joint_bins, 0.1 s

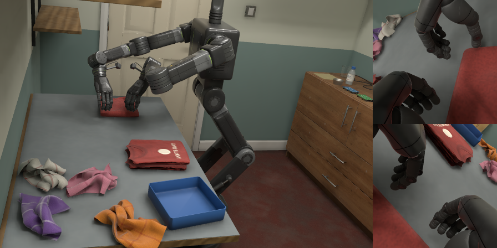R joints 70 0 -77 47 101 -70 -71, 502 89 61, 0 0 -100, -31 95 0, 44, tips 15 17 125, 21 76 125, 4 76 125, -12 77 121, -28 79 109. L joints 68 21 -96 116 40 -116 136, 372 87 61, 0 1 -100, -70 -71 -1, 44, tips 15 -17 124, 21 -77 125, 4 -76 125, -13 -77 122, -28 -79 109. Torso joints 343. Base. Camera 608 1874 784, -26 -88 -40, -97 22 13

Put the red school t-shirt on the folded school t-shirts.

128 127 127 127 127 128 128 118 128 128 128 128 128 128 128 128 128 128 128 128 128 128 128 129 128 126 127 128 130 129 117 128 128 128 128 128 128 128 128 128 128 128 128 128 128 128 128 128 128 128
